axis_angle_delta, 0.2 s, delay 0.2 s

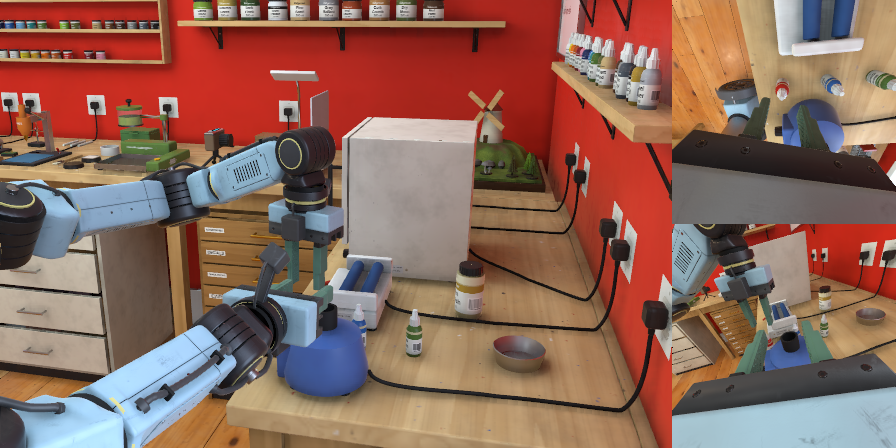R 440 282 1027, 15 98 -10, 99 -15 0, 48. L 394 448 975, -1 0 -100, 95 -31 -1, 38. Camera 657 -485 1376, -21 93 -30, 97 22 0

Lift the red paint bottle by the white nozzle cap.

right position: 0.0 0.0 0.0
left position: -0.4 0.0 -4.2; gripper: 3.5
